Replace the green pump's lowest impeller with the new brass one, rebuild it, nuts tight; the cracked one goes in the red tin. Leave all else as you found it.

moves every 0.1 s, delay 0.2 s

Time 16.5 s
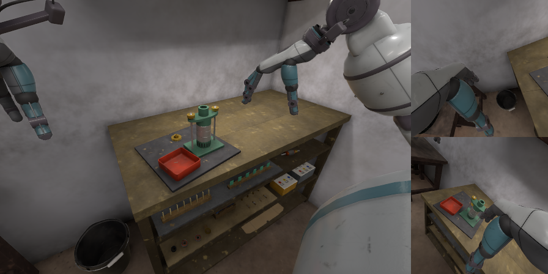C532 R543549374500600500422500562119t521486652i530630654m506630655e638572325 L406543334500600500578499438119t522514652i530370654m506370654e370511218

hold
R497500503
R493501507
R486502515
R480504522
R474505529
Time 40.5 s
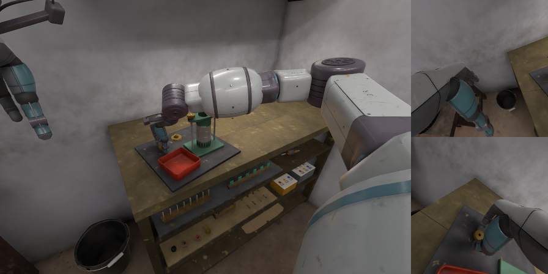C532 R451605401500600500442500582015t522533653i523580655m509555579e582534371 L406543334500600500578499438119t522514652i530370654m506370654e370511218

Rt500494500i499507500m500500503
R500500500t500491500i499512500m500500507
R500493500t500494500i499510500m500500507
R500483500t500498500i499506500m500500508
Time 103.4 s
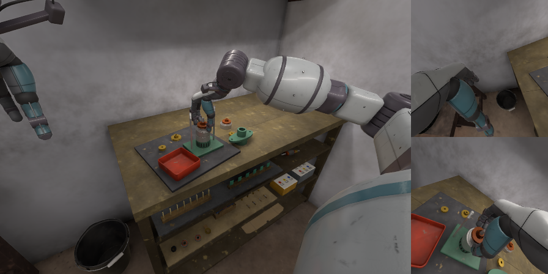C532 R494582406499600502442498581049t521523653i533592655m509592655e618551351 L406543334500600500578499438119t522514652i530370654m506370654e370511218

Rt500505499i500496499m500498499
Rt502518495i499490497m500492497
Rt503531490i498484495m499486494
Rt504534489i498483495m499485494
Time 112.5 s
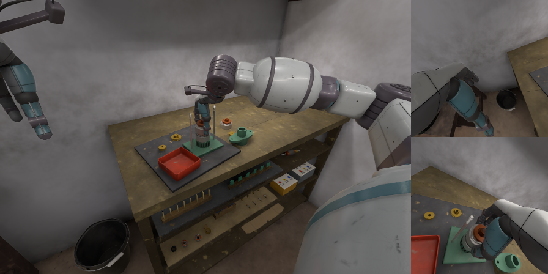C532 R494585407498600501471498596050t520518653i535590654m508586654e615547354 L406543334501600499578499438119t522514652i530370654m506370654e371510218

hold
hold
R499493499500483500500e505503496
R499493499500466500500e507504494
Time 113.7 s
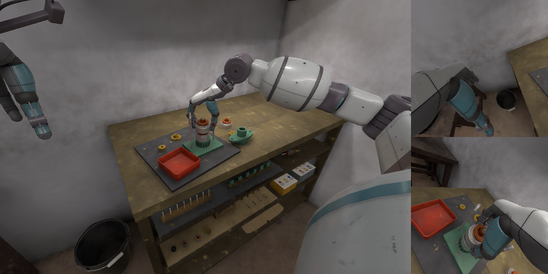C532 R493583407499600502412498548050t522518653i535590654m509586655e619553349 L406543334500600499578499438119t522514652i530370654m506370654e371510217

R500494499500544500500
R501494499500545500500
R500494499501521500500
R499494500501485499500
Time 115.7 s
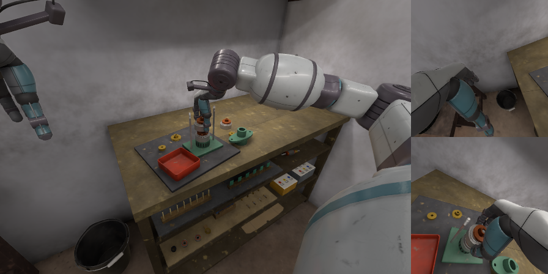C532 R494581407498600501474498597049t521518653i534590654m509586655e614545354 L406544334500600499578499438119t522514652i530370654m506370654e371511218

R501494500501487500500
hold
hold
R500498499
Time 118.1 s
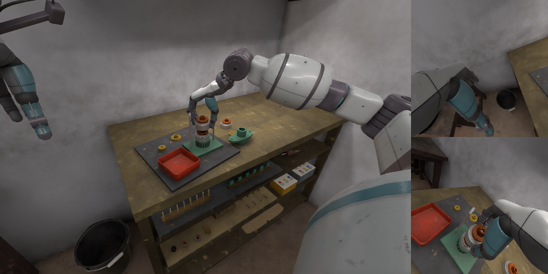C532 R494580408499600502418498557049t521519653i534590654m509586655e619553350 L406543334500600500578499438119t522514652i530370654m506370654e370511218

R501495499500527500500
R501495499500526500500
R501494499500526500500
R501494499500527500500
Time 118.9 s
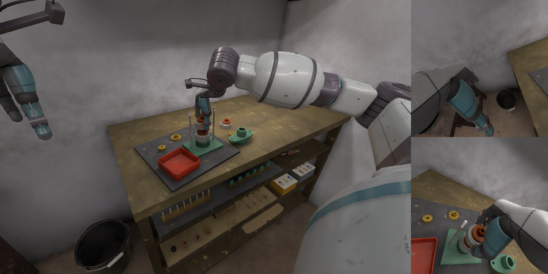C532 R495580407498600502479498598049t521519653i534590654m509586655e613545355 L406543334500600499578499438119t522514652i530370654m506370654e371511218

R499494500500474500500e511511492
R499494500501474500500
R499494499500473500500
R499494499500473501500
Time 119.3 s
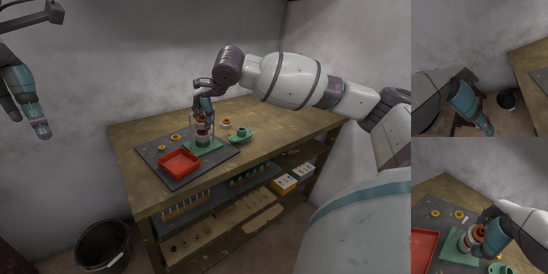C532 R494579408499600502449498586049t522519653i534591654m509586655e617550351 L406543334500600500578499438119t522514652i530370654m506370654e370511218

R499494499500474501500
R499494499500474500500
R499494499500474500500i497478495
R499495498500474500500
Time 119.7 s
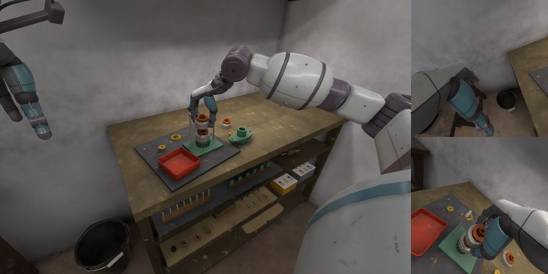C532 R494579408498600502420497561049t522519653i534591655m509586655e619552350 L406543334500600500578499438119t522514652i530370654m506370654e370510217

R499495498500477500500
R500495499500495500500
R501495499499514500500
R501494499499524500500
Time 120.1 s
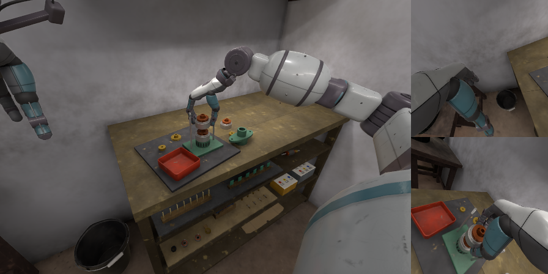C532 R493578408498600502405498532049t522519653i534591655m509586655e618551351 L406543334500600500578499438119t522514652i530370654m506370654e370510218

R501494499500527500500
R501494499500527501500
R502494499500527501500
R502495499500527500500
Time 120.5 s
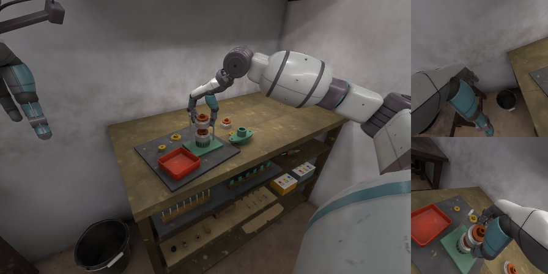C532 R493578408499600502418498557049t521519653i534590655m509586655e618552350 L406543334500600499578499438119t522514652i530370654m506370654e370510218

R501495499500527500500
R501495499500527500500
R501495499500527500500
R501495499500527500500
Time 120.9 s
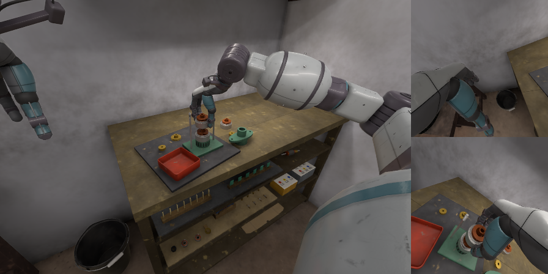C532 R494578408498600502445498584049t521519653i534590655m509586655e617550351 L406543334500600500578499438119t522514652i530370654m506370654e370510218

R500494499500523500500
R500494499500506500500
R499494500501486499500
R499494500501476499500
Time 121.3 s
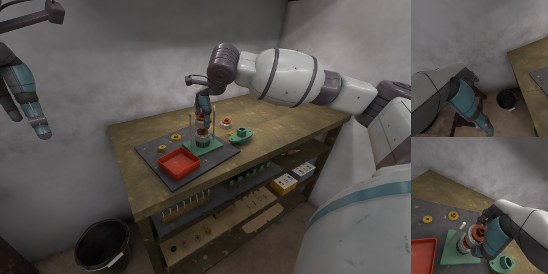C532 R495578407498600502480498598049t520518653i534590655m509586655e613544355 L406543334500600499578499438119t522514652i530370654m506370654e371510218

R499494500501476500500e511511492
R499494499500484501500e508505494
hold
R500495499
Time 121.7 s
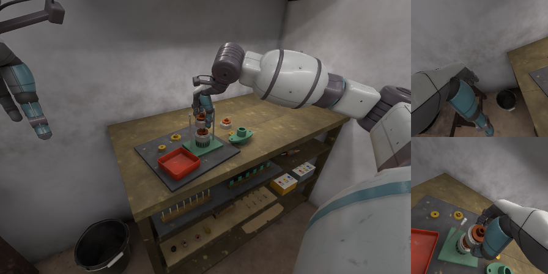C532 R494577408499600503454497589049t521518653i534590655m509586655e616548352 L406543334500600500578499438119t522514652i530370654m506370654e370510218

hold
R500495499500498500500
R499495499500489500500
R499495499500480500500
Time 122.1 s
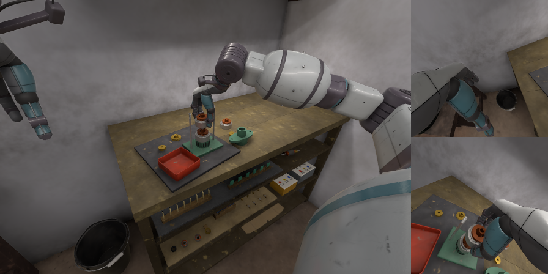C532 R494577408498600502448497586049t522519653i534590655m509586655e617549352 L406543334500600500578499438119t522514652i530370654m506370654e370511218

R499494499500475500500
R499495499500474500500
R498495499500474500500
R499495499500474500500
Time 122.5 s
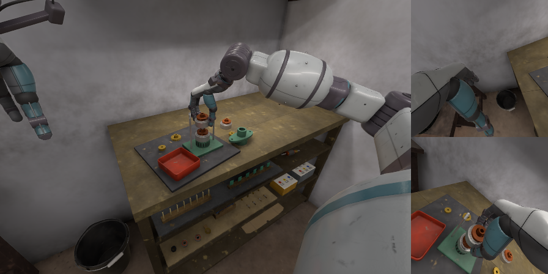C532 R494577408499600502424497564049t522519653i534590655m509586655e618551350 L406543334500600500578499438119t522514652i530370654m506370654e370511218

R499495499500473500500
R499495498500477500500
R500494498500495500500
R501494499499514500500
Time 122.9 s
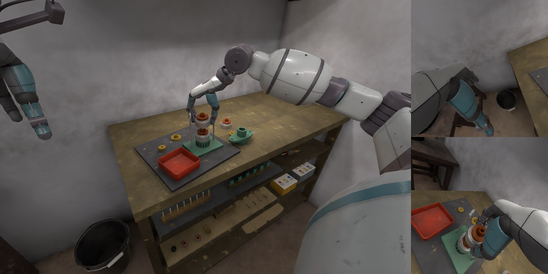C532 R493577408498600502405498532049t522519653i534590655m509586655e618550351 L406543334500600500578499438119t522514652i530370654m506370654e371511218

R501494499499525500500
R501494499500527501500
R501494498500527501500
R501494498500527500500
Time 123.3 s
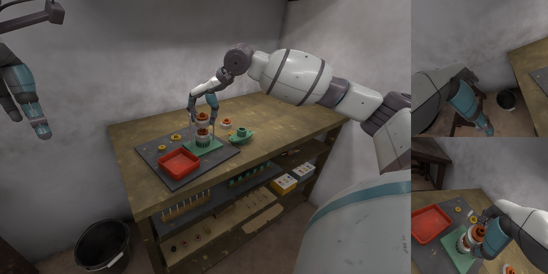C532 R493577408498600502418498557049t521518653i534590655m509586655e618552350 L406543334500600499578499438119t522514652i530370654m506370654e370511218

R501494499500527500500
R501494499500525500500
R501494499500517500500
hold
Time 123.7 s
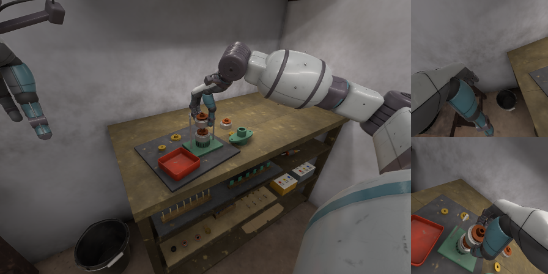C532 R494577408498600502444498583049t521519653i534590655m509586655e617550352 L406543334500600499578499438119t522514652i530370654m506370654e370511218

hold
hold
R500493500
R500485500
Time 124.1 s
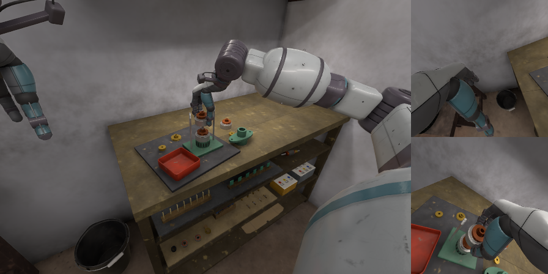C532 R494576408498600502449498586049t521519653i534590655m509586655e616549352 L406543334500600500578499438119t522514652i530370654m506370654e370511218

R500479500t505538491i496478494m500485494
R500477500
R502472501
R504468503
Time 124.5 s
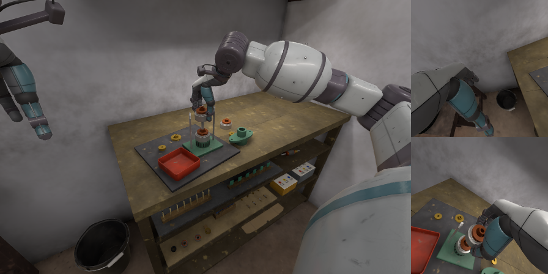C532 R494568408498600502449498586049t522518653i533590655m509586655e615547354 L406543334500600500578499438119t522514652i530370654m506370654e370511218

R509469506
R514474510
R521483515500499500500
R527492519500498500500
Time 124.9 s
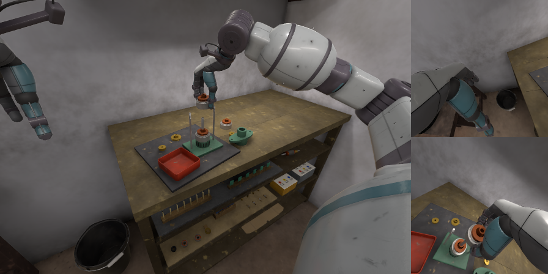C532 R497557410498600502449498586049t523518653i533591655m509585655e614545354 L406543334500600500578499438119t522514652i530370654m506370654e371511218

R534503524500498500500t502539490e514516489
R538511527500498500500e516520486
R541516529
R541516529501499500500
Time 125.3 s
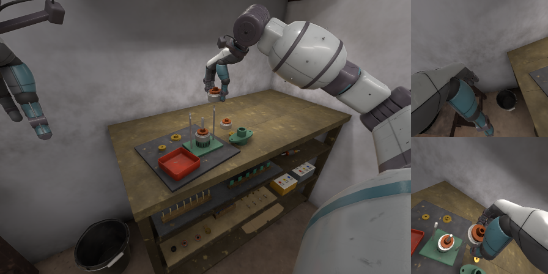C532 R511557420498600502447498585049t523518653i533591655m509585655e619551350 L406543334501600500578499438119t522514652i530370654m506370654e370511218

R542517529501498500500
R542518529500498500500
R541520529500498499500
R539524528500498499500
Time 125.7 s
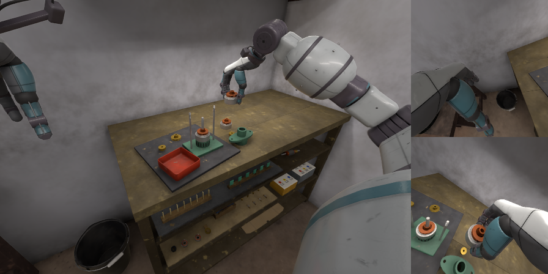C532 R529564432498600502445497583049t522518653i533591655m509586655e624561345 L406543334500600500578499438119t522514652i530370654m506370654e370511218

R536530525501498500500
R532535523501498500500e508514488
R527541519e508512488
R522545515e508511488
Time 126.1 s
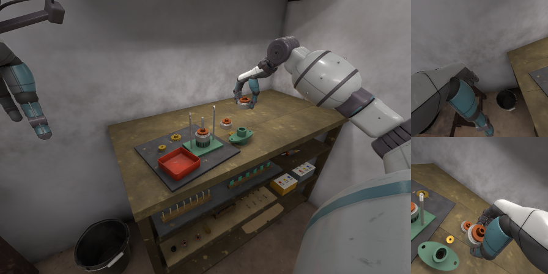C532 R544577443498600502442498581049t522518653i533590655m509586655e627567340 L406543334500600500578499438119t522514652i530370654m506370654e370511218

R515550509t501539490e507516487
R509549506e505515489
R504540503e503512492
R502527501e503507494
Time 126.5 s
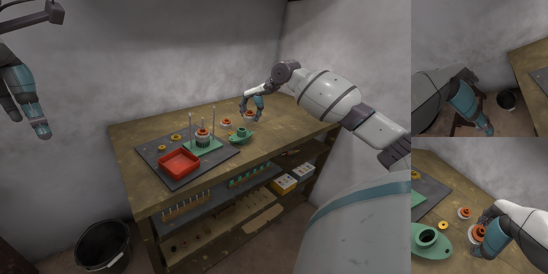C532 R551595447499600502442498581049t521518653i533590655m509586655e629571337 L406543334500600500578499438119t522514652i530370654m506370654e370511218

R500513499
hold
hold
R500499500
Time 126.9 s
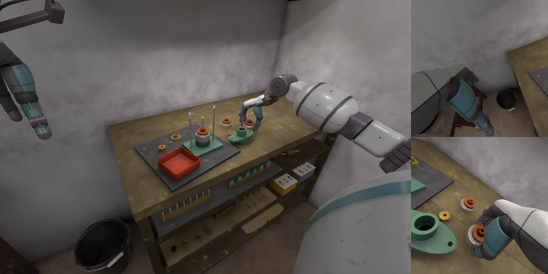C532 R552605448499600502442498581049t520519653i533590655m509586655e630575334 L406543334500600500578499438119t522514652i530370654m506370654e370510218

hold
R500503500
R500506500
R500505500
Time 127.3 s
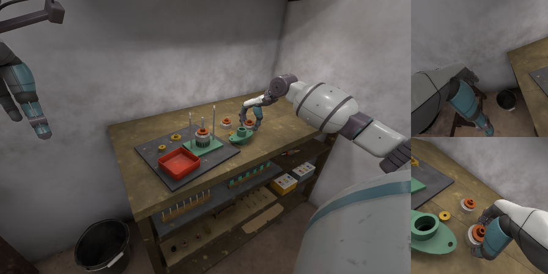C532 R552605448499600502442497581049t520519653i533590655m509586655e630575334 L406543334500600500578499438119t522514652i530370654m506370654e370510218

hold
R500499499
hold
R500500500t503529494i498484496m500488496
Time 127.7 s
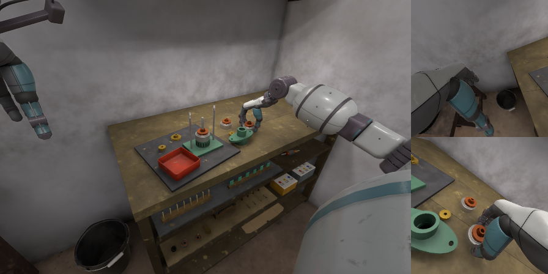C532 R552607448499600502442497581049t520519653i533590655m509586655e630575334 L406543334500600500578499438119t522514652i530370654m506370654e370510218

Rt501510499i499494499m500496499
R500500500500501500500t500499500i500501500m500501500
hold
Ri500501500m500501500
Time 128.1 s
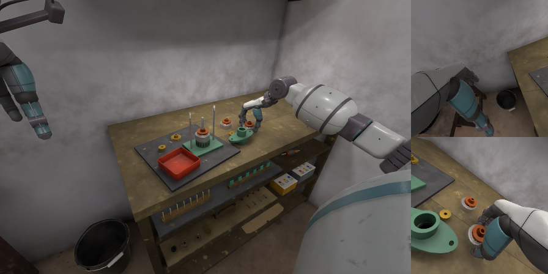C532 R552607448498600502442497582052t521517653i533591655m509587655e630575334 L406543334500600500578499438119t522514652i530370654m506370654e370510218

Rt500500499i500501500m500501500
Rt500498500i500503500m500503500
Rt501496500i500507500m500509500
R500498500t501495500i500509500m500513499
R500490500t501495500i500510500m500513499
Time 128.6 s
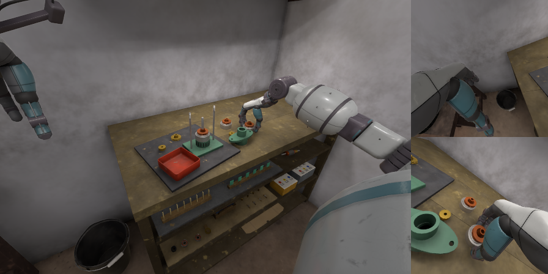C532 R552607448499600502443497582059t520514653i533595655m509591655e630575334 L406543334500600500578499438119t522514652i530370654m506370654e370510218

R500480500t500495500i500508500m500511500
R499468500t500498500m500506500
R498460498
R492462494
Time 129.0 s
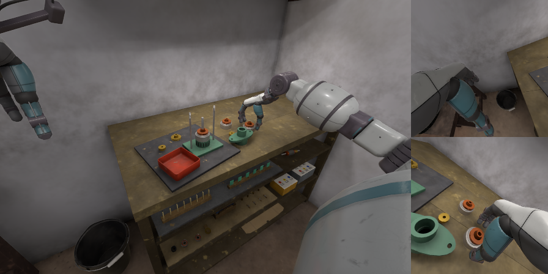C532 R552601448498600502443497582076t521509653i533605655m509605655e630575334 L406543334500600500578499438119t522514652i530370654m506370654e370510218

R484470489
R474478482e498491505
R467484477e498491505
R461486472e497491506
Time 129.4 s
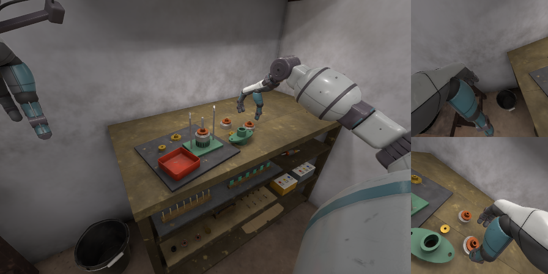C532 R545586444498600502443497582077t521509653i533606655m509606654e628571338 L406543334500600500578499438119t522514652i530370654m506370654e370511218

R458486470e495491508
R457485470e495487509
R458485470
R458485470499499500500
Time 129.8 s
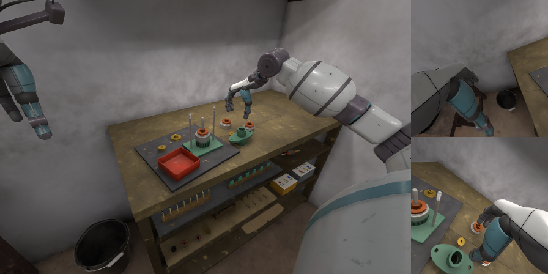C532 R530581433499600503443497582077t521509653i533606655m509606654e627568340 L406543334500600500578499438119t522514652i530370654m506370654e370511218

R458485470
R458485470
R459485470
R461486472
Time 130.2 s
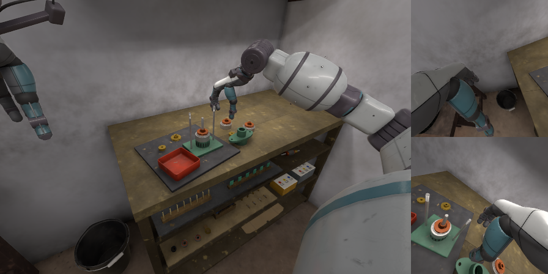C532 R510574419499600502442498582077t521509653i533606655m509606654e622559347 L406543334500600500578499438119t522514652i530370654m506370654e370511218

R465488475
R474491481
R483493488
R492497494
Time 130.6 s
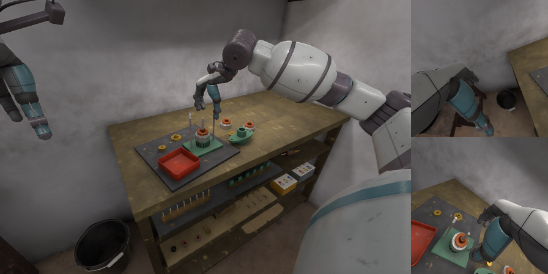C532 R496568409499600502442498582077t521509653i533606655m509606654e617549352 L406543334500600500578499438119t522514652i530370654m506370654e371511218

hold
hold
hold
R500510500
